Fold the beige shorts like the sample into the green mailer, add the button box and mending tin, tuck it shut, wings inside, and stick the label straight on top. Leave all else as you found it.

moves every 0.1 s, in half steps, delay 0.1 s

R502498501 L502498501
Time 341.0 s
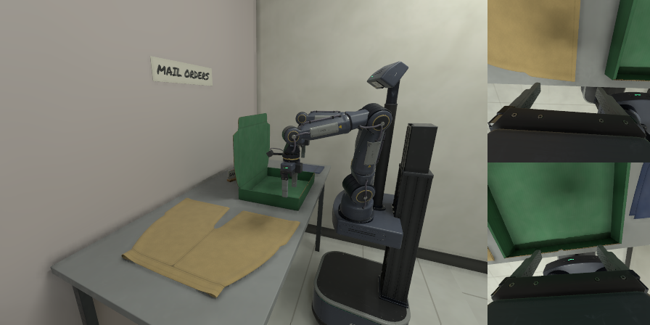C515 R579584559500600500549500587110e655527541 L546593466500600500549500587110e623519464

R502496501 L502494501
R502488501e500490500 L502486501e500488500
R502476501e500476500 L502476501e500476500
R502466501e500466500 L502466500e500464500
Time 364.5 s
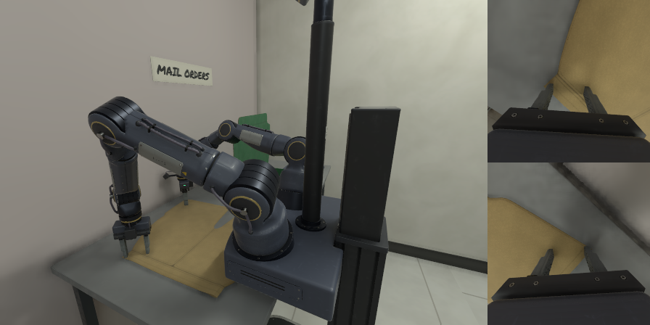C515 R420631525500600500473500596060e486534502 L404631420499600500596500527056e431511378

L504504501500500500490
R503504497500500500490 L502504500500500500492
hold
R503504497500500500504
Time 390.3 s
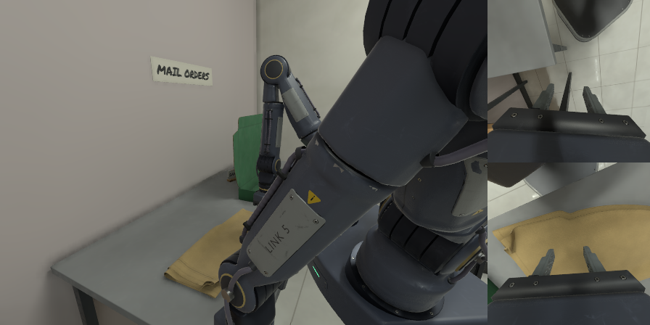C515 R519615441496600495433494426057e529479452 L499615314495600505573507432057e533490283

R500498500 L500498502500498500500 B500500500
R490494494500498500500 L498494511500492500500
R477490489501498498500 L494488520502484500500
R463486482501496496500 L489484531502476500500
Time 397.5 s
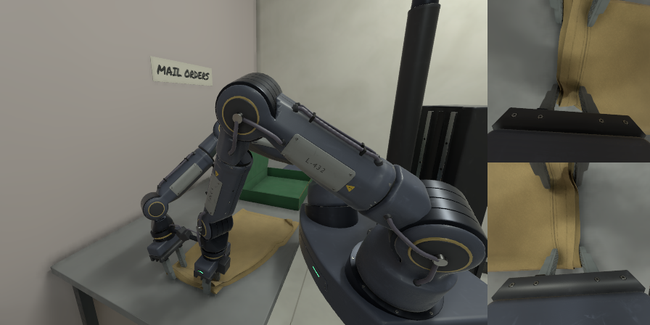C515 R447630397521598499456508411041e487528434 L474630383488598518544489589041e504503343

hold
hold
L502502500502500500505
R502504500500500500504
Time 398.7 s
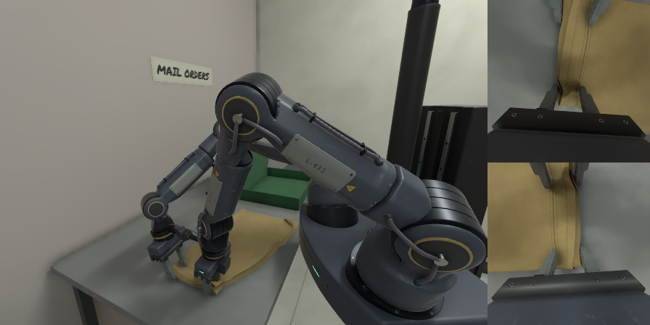C515 R447630397521598500456509411045e487528434 L475630383488598518544488589032e504504343

R507504511505500497490 L506502509505500497494
R506504509504500499490
L505502503502500500500
hold
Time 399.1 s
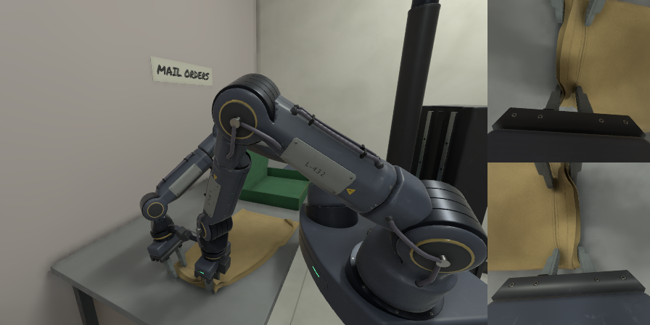C515 R447630398522598501456511411036e487528433 L475630384490597521544486589027e503504341

hold
R505504503500500500497
L503502503500500500504
R502504501
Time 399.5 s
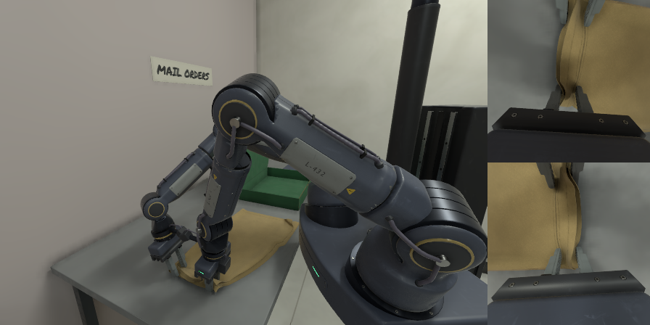C515 R447630398522597502456512411028e487527433 L475630384490597521544486589027e503504341

hold
hold
L501502498502500500496
R502504501500500500503
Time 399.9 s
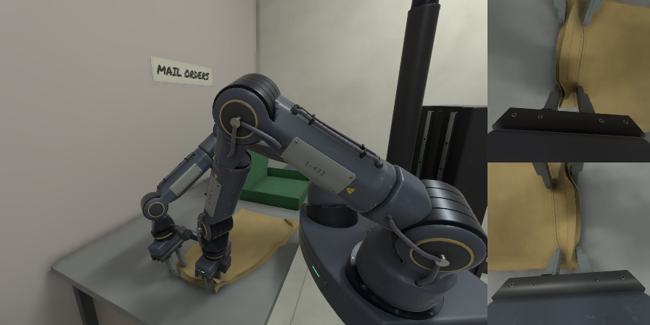C515 R447630398522597502456512411028e487527433 L475630385490597521544485588031e503504341

hold
R505506505503500497490 L502504501503500497490
R507504511509500494490 L506502507509500494500
R509504510511500493490 L506502509511500493500
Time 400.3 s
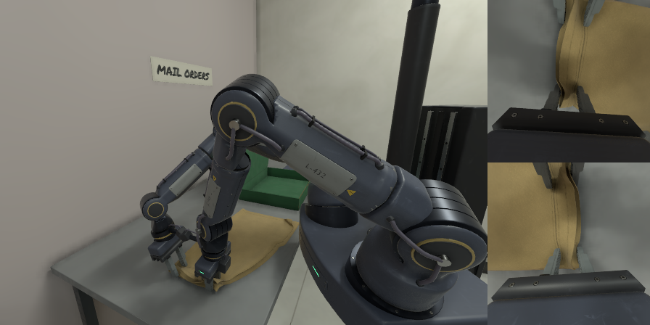C515 R447630398523597503456514411032e487528433 L475630385491597523544483588032e502505340

R509506510507500496490
R506506509504500499490 L505502505502500500490
L505502503502500500490
R503506503500498500490 L502502500
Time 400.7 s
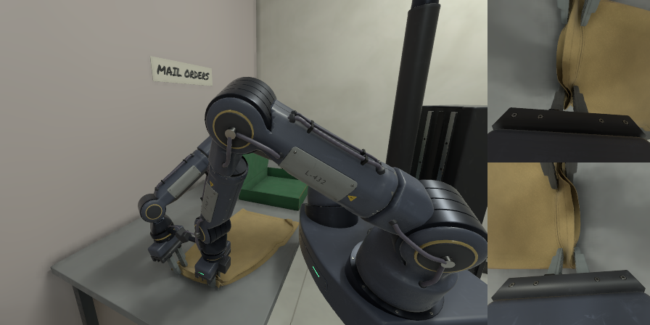C515 R448630400525596507456518412022e487528431 L476630386493596527544479587013e501506335

R502506501500498500490
hold
R502506500500500500500
hold
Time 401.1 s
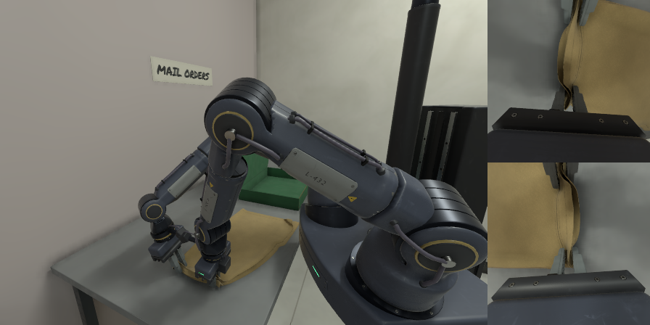C515 R448630400526596508457519412014e487528431 L476630386493596527544478587013e500507335

L502502500500500500505
hold
R502506500500500500504
hold
R502506501500500500495 L501502496
L501502496498498500496
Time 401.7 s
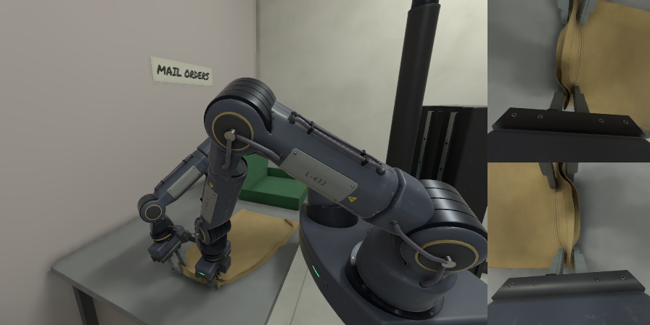C515 R448630400526596508457519412018e487529431 L476630387493596528544478587018e500507335

R502506501500500500491 L501502496498498500491
R503504503504500499491 L502502500503500497491
R503506505507500496494 L502504501507500496491
R503506503505500497494 L502502501505500497495
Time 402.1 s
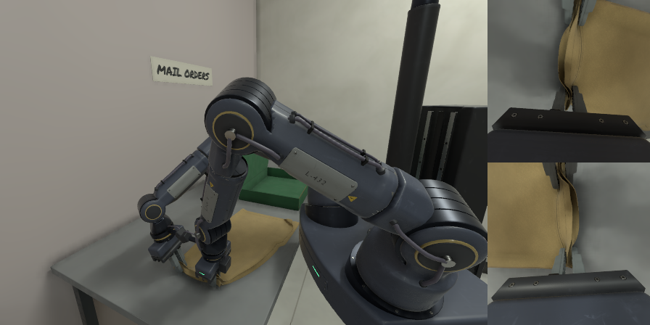C515 R448630400527596509457520412011e487529430 L476630387494596528543477587010e500507334

R501506504502500500495 L502502501501500498495
R500506502500500502495 L502504501500500500495
hold
R500506502 L504502501500500500495
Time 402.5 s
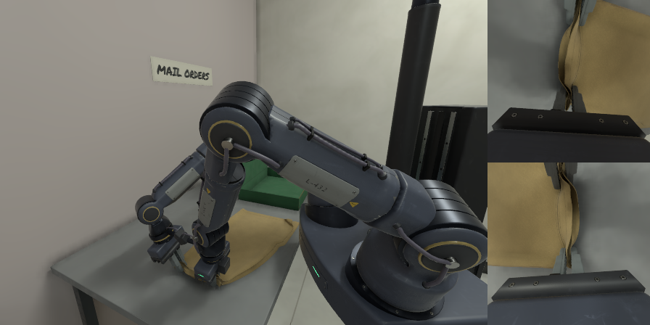C515 R449630400528595512457524413009e487529429 L476630387495595531543474587008e499508331

R500506502498500500500
hold
hold
hold
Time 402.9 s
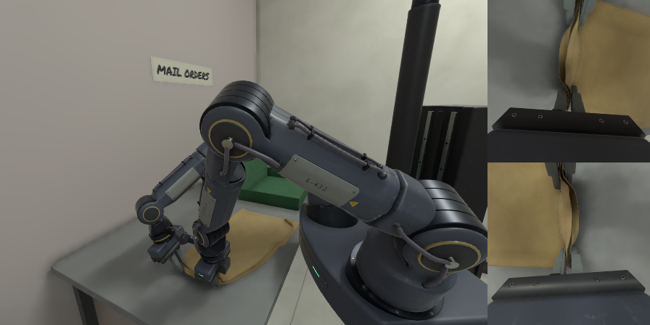C515 R449630400528595511457523413009e487529429 L476630387495595531543474587008e499508331

hold
R503490505499500502500 L505488503496500501500
R506472509495500503500 L508468506494500501500
R507450513493500506500 L509448512493500504500
R509434514491500506500 L509432512491500504500
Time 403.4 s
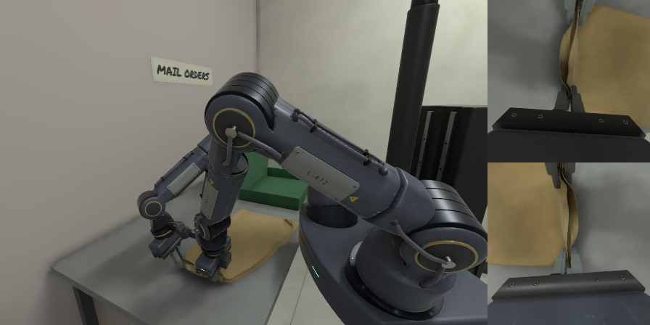C515 R449624402526596508456520412007e489523433 L477624388493596527543478587007e503502335

R511428514491500506500 L511428514491500504500
R510426516493500504500 L512426516493500504500
R512428516495502503500 L514428515493502504500
R512430518495502503500 L512430516493502504500
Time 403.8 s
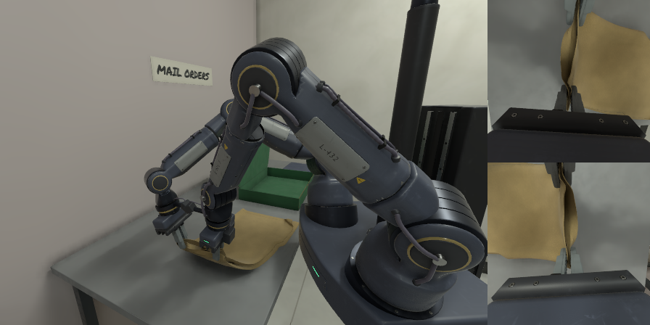C515 R451610405523597503456514411007e493513439 L479610391491597522544484588007e511493337

R512430518495500503500 L512432516494502501500
R512430518494500501500 L512430518494502501500
R512430518494502501500 L514430517495500503500
R512432518495502503500 L514434517495500503500
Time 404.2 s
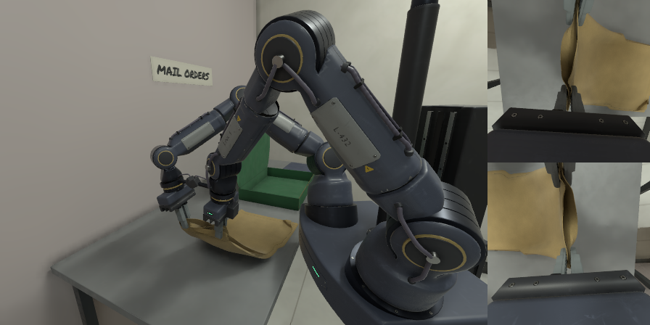C515 R454593410521598498455508411007e502501447 L482593396489598517545490589007e522483337

R512444516 L511448512
R509462510499500502500 L508462508496502501500
R505482503 L505482503
L502494501
